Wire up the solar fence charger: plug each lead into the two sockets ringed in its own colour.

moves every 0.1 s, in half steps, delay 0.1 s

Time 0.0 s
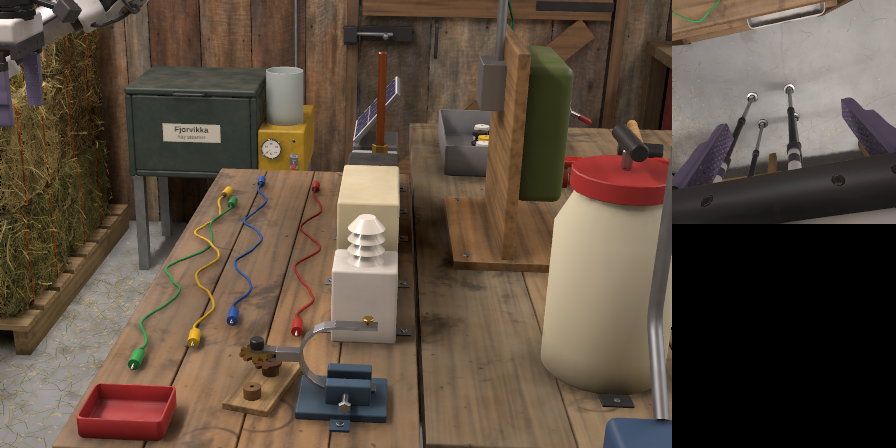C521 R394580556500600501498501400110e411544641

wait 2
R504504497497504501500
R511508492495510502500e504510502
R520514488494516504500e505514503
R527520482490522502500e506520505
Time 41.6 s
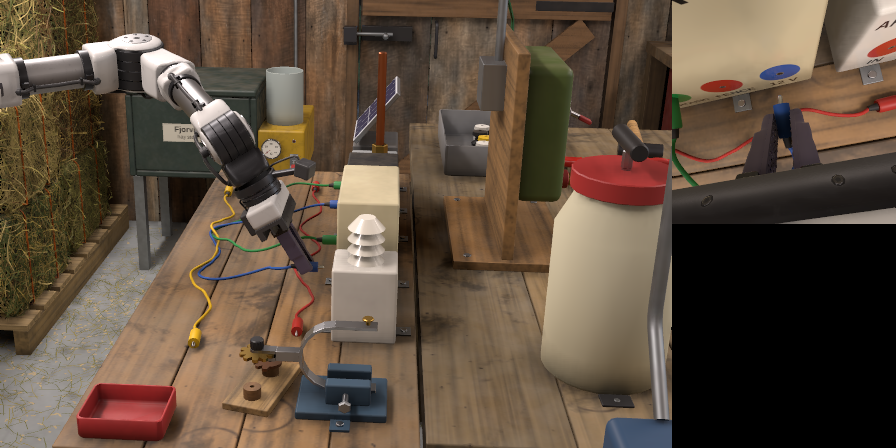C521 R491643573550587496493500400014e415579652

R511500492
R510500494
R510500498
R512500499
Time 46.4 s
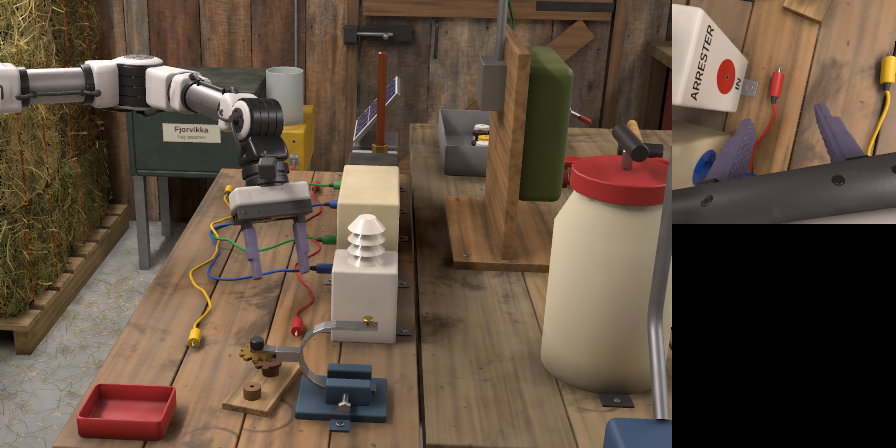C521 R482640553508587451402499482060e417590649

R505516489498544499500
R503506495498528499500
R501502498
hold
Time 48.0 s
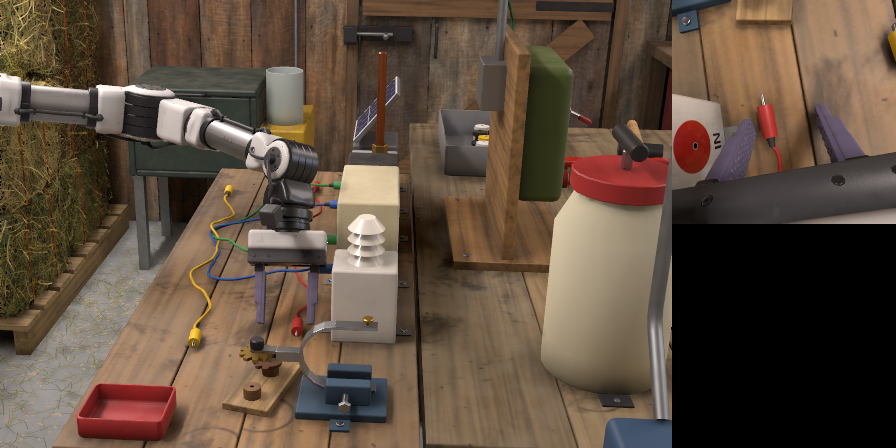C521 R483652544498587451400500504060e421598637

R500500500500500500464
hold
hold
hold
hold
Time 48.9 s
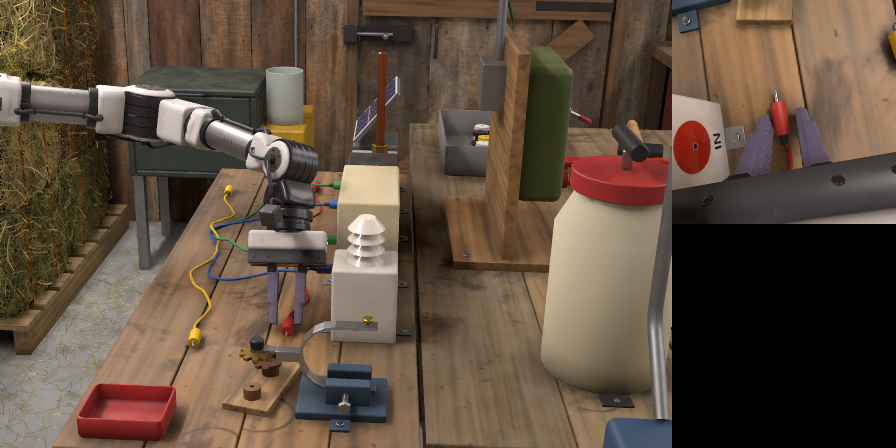C521 R483652544498587451400500504024e421598638

R501510498
hold
R498504499500500500476
hold
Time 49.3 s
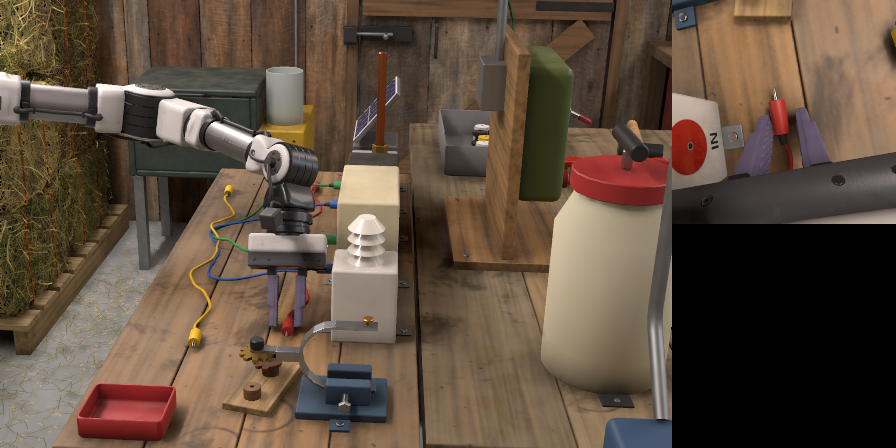C521 R483653544499587451400500504024e421598637

hold
hold
hold
hold
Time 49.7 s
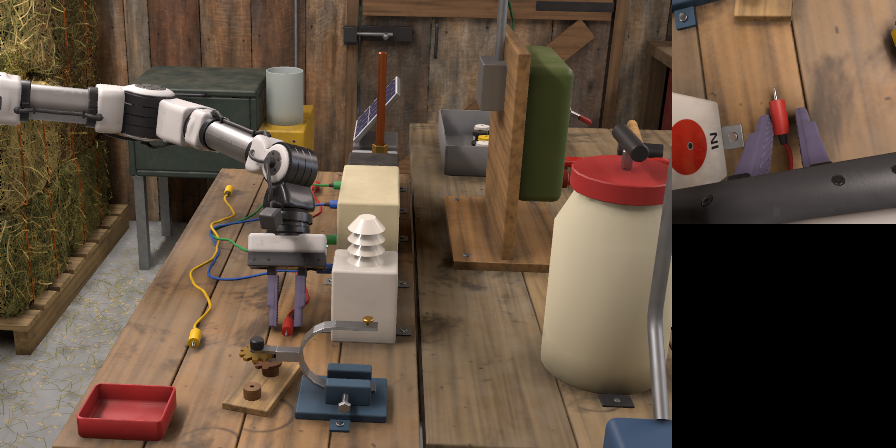C521 R483653544499587450400501504024e421598638

hold
hold
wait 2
R500498500500492500500
R497488501500482500500
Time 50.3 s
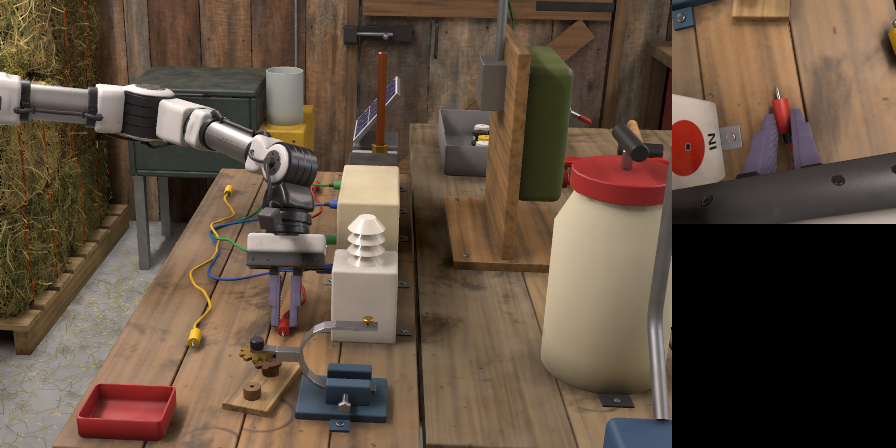C521 R483653544499587451400500502015e421598638

R493470501500466500500
R490456502501452498500e490456537
R481452502501442498500e489444539
R470454505498440499500e485442537
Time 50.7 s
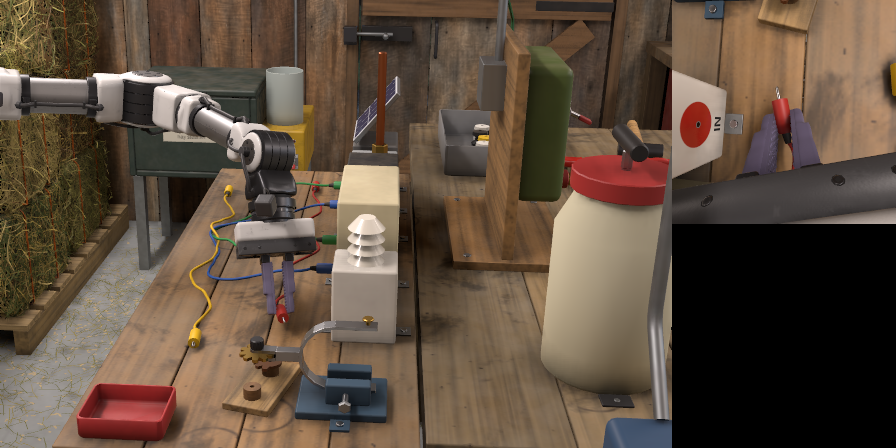C521 R481646545515587453404501471015e419590645

R461460507497438501500e485446535
R459466510497438501500e487446525
R482490513499438502500
R514504516500438500500
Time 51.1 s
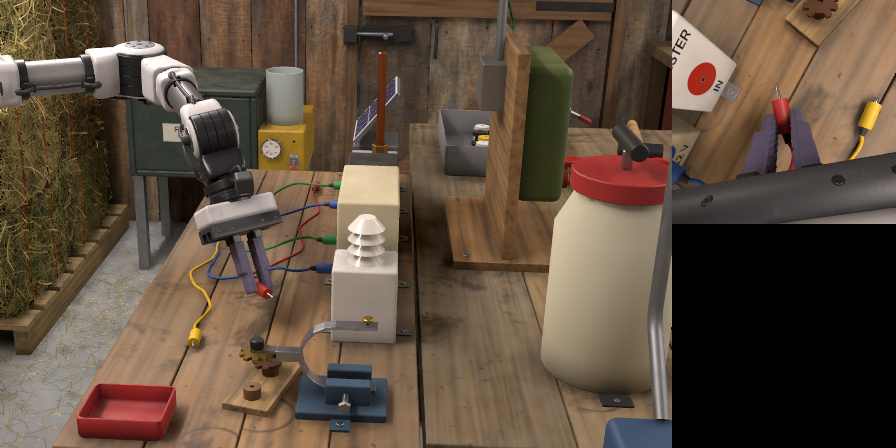C521 R474639547535586463426501433015e416580650

R540516509499438502500
R552512504500438500500e524496449
R552510500500436500500e527492438
R543506499500438500500
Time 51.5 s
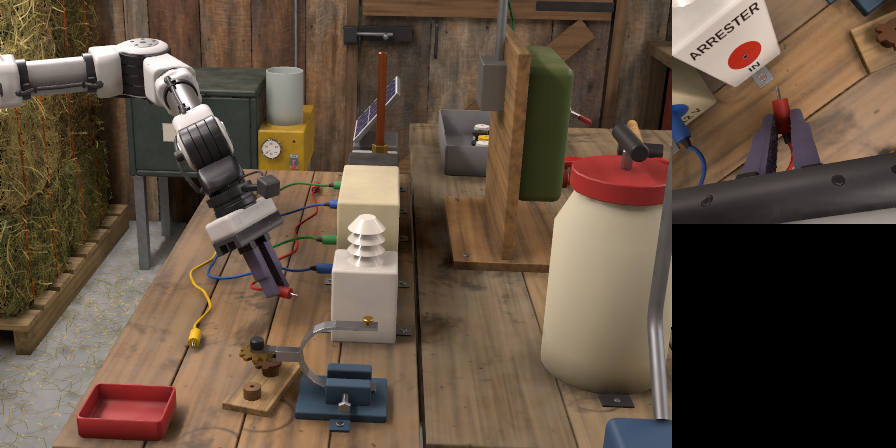C521 R483642548547587482463501407015e421580641

R530502499500448500500
R517504502500458500500
R508502502500476500500
hold
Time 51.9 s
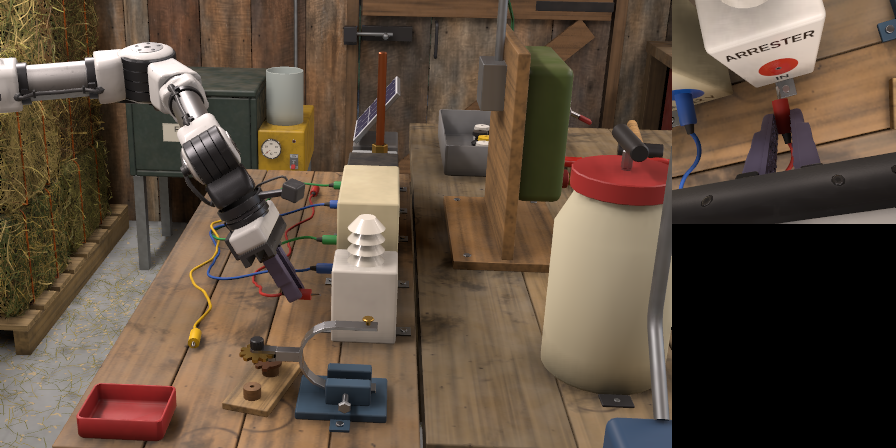C521 R488643548550587497492501400015e424580633

hold
R501500498500500500500
R505500496
R507500495
R508500493
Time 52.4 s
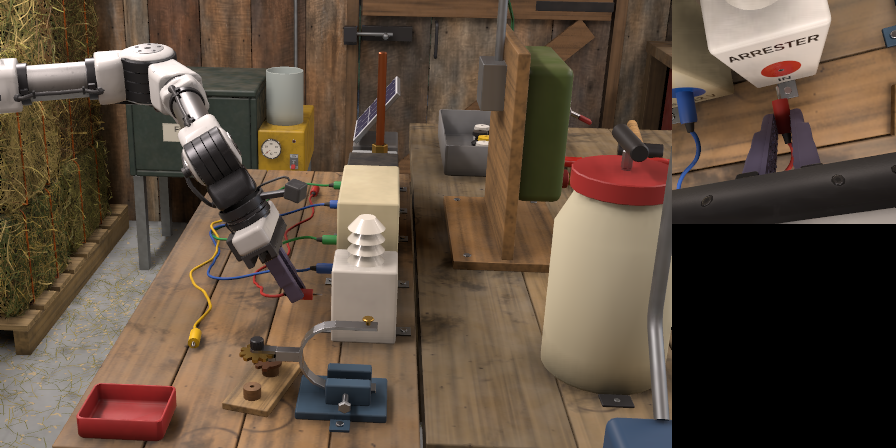C521 R488643548550587497493501400015e424580632

R508500493
R510500494
R512498495
R511498497
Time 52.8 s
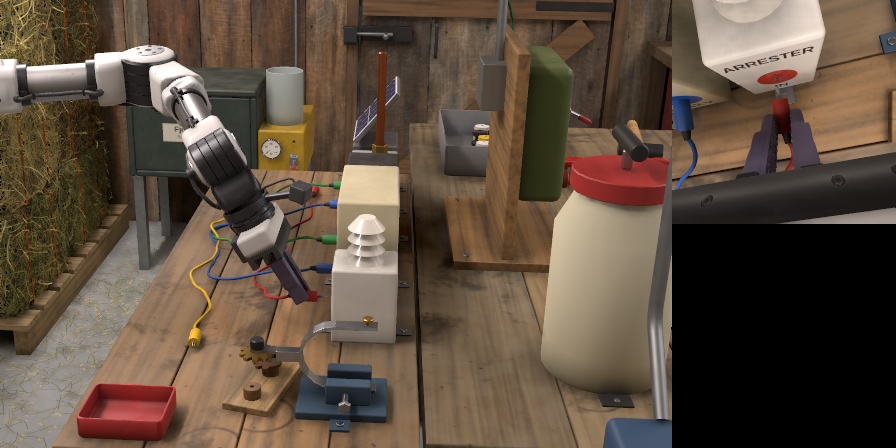C521 R491642546550587497493501400015e424581630

R510500498
R510500498
R512500499500498500500
R512498499
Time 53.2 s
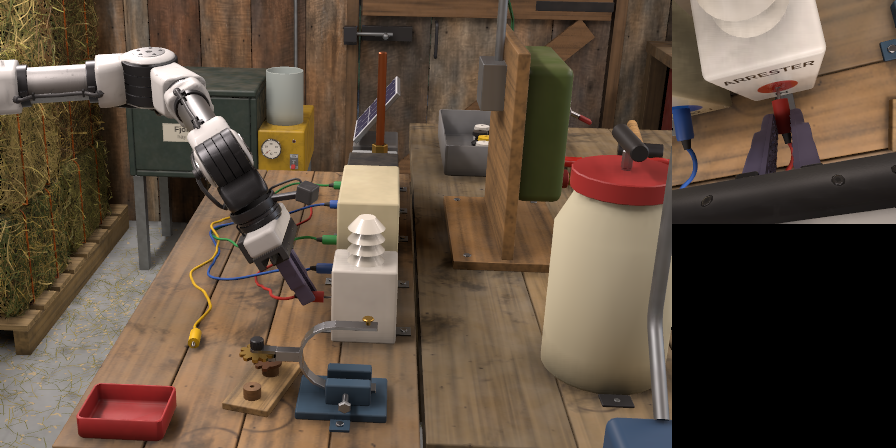C521 R493643546549587497493501400015e425581628

R509498500
hold
hold
hold
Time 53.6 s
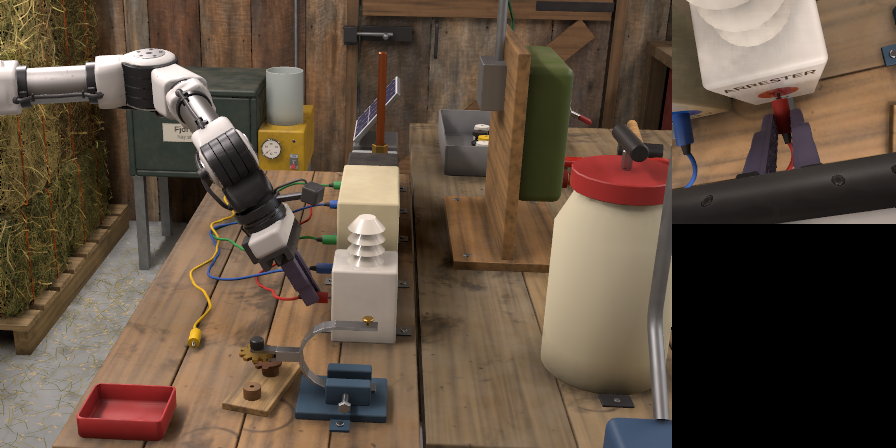C521 R494643546549587497493501400015e425581628

R504498500
R506498501
R511498501
R513498500
R516498499
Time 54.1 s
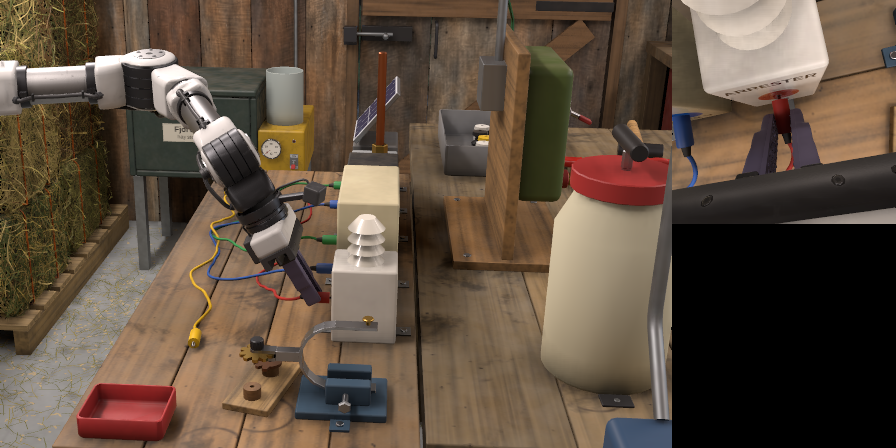C521 R494643546549587497493501400015e425582627

R518498500
R521498499
R520498501
R521498499
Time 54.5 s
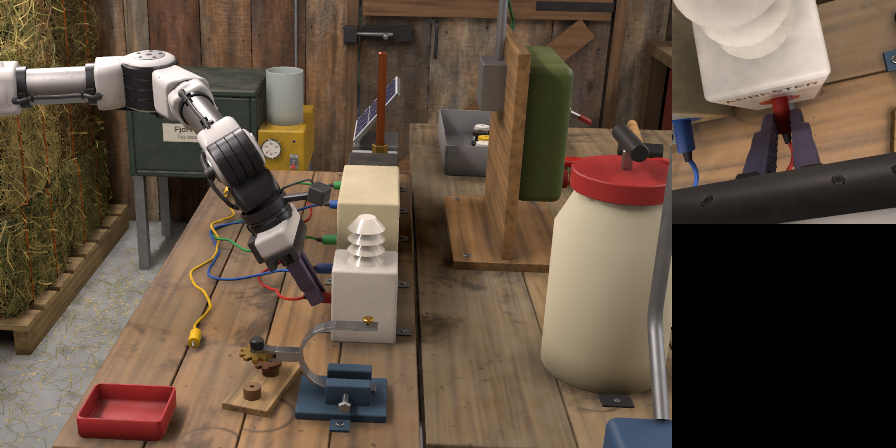C521 R495643546548588498493501400015e425582626

hold
hold
R509498500e499490502
R498500499
R496500500
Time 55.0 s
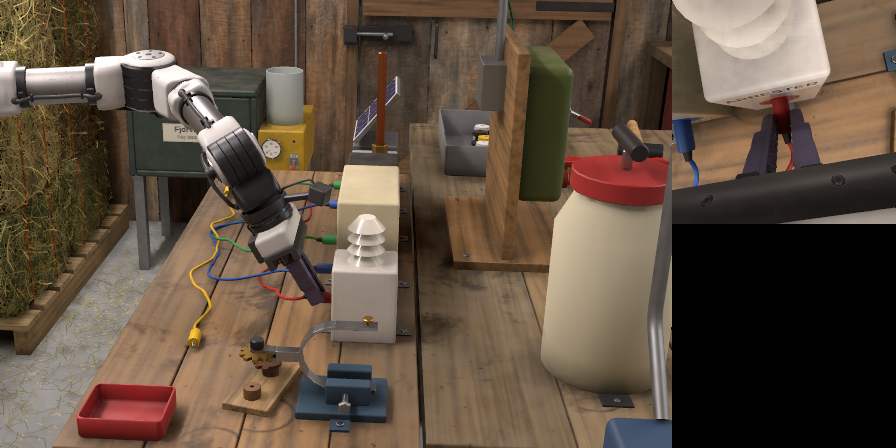C521 R495643546549587498493501400015e425581627

hold
hold
R500498500
hold
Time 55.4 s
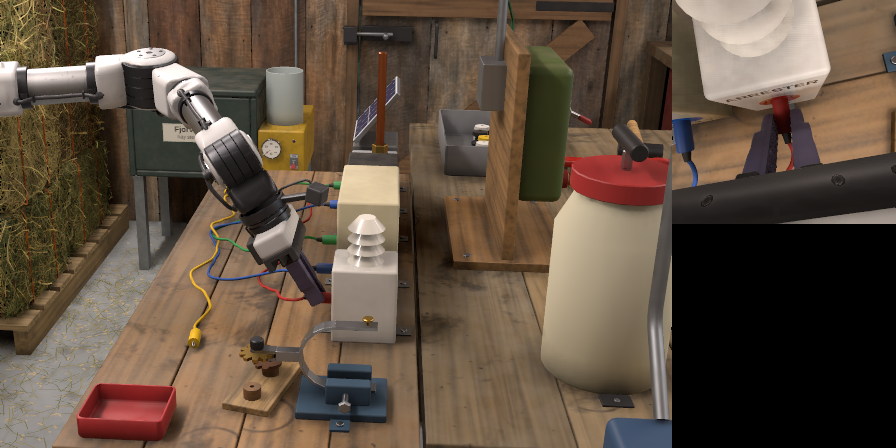C521 R495643546550587497493501400015e425581627

hold
hold
R500500500
hold
hold
hold
R500500500500500500516
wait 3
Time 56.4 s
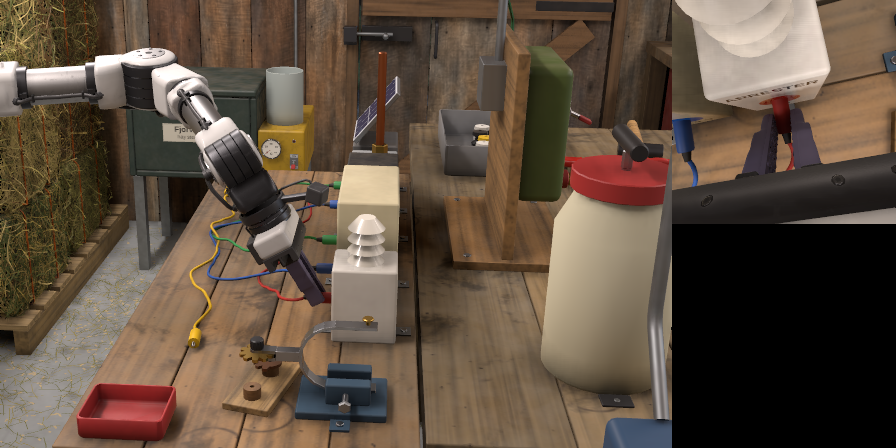C521 R495643546550587497493501400029e425581627

R500500500500500500504
R491494500500498500500
R479484503500494500500
R460466513500486500500
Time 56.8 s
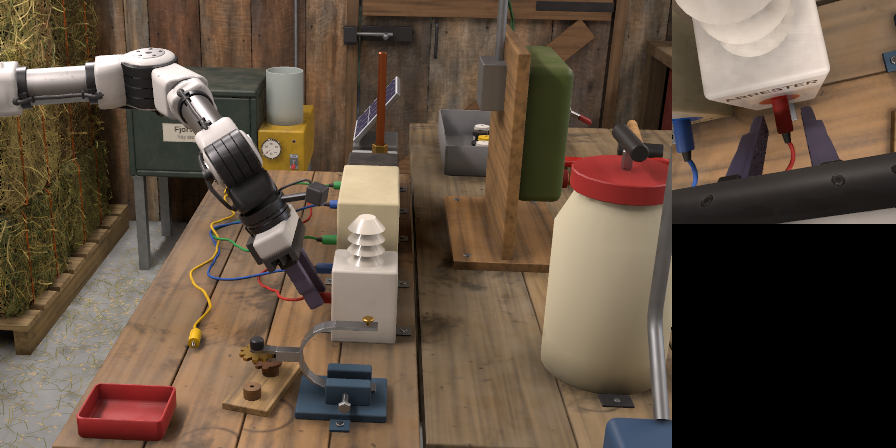C521 R494642546550587498494501400035e425580628

R441450533500476500500e488466532
R446454567500468500500e481462551
R469474605500466500500e473476571
R492492631499464502500e467484578
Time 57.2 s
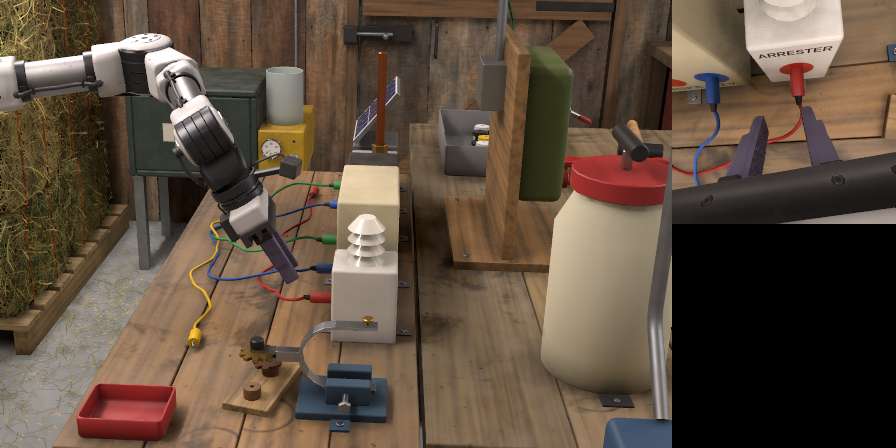C521 R484633556550586507512500401035e421574638

R502502638499464502500e463490578
R504504637500464500500e462498575
R505504635500464500500e460498569
R507504636500464500500e458496564
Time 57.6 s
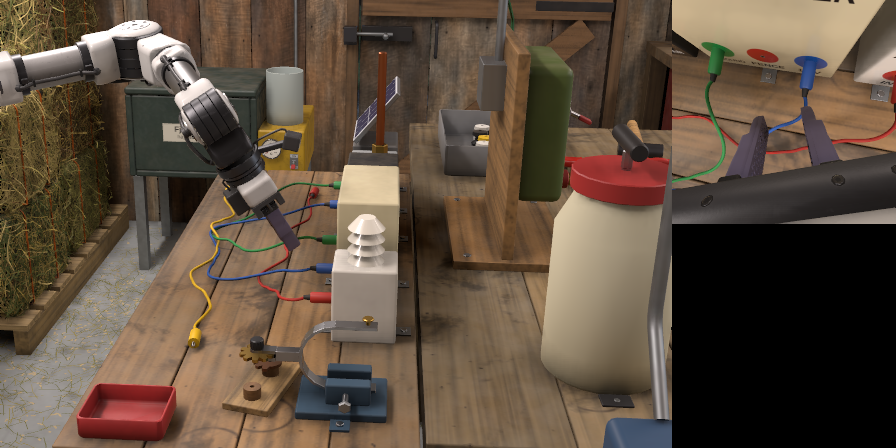C521 R484633584547587518537500407035e413573654

R507504636502464501500e459502558
R505504635502466501500e458502555
R505504635500466500500e458502551
R505504635500464500500e458500546
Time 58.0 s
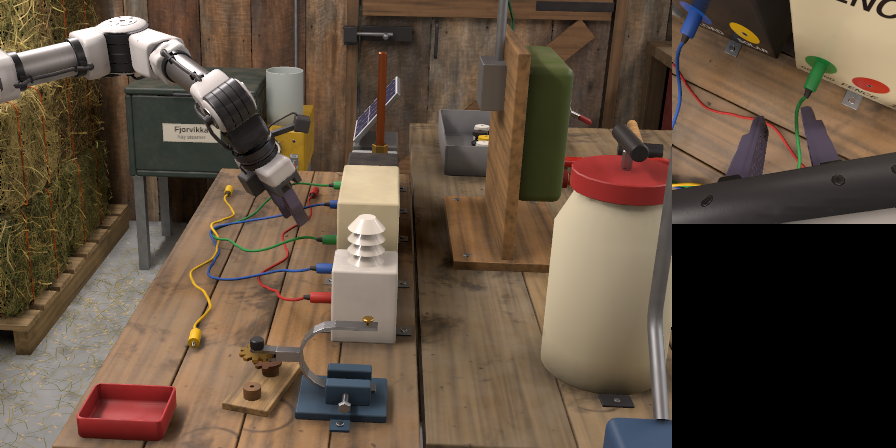C521 R486634612540587530559500419035e404573666

R505504635500464500500e462502539
R505502635500464500500e464502535
R503504634500466500500e469502529
R503504634500466500500e474506525
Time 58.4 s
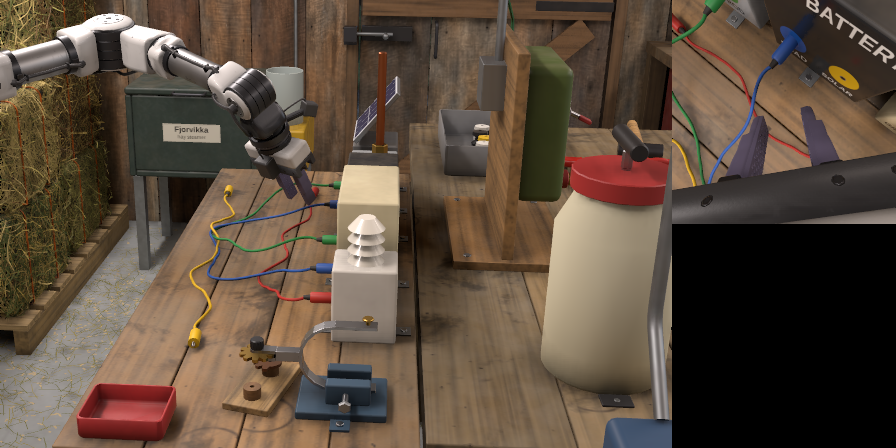C521 R487635640531587538578500437035e397574673

R505504635500466500500e476506521
R506504633500464500500e484508514
R504506632500464500500e491510509
R505514617502466501500e499518502
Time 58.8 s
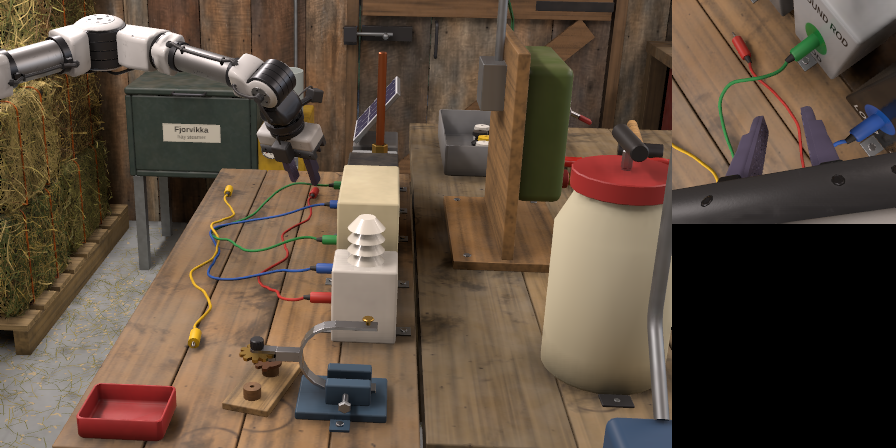C521 R488636668521587545591500459035e393575677

R505526597503466499500e513520493
R505532565503468499500
R506528537501474498500
R503520515500484500500
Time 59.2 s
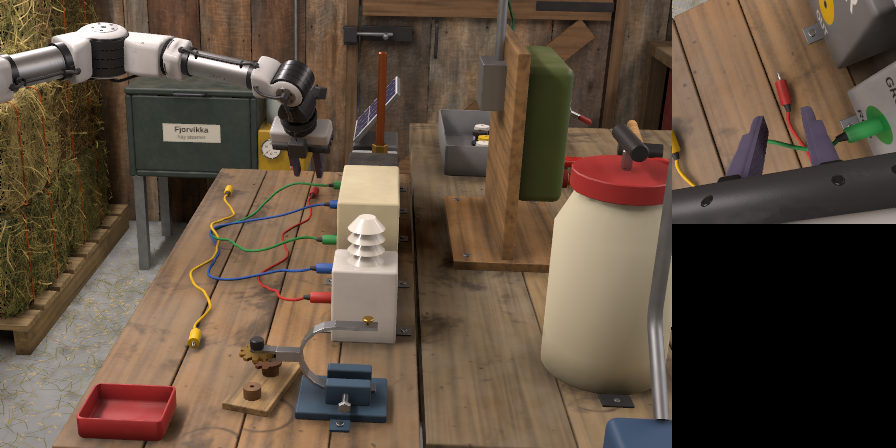C521 R489641686509587549598500482035e396580674

hold
R500500500500498500500
hold
R501500498500500500524
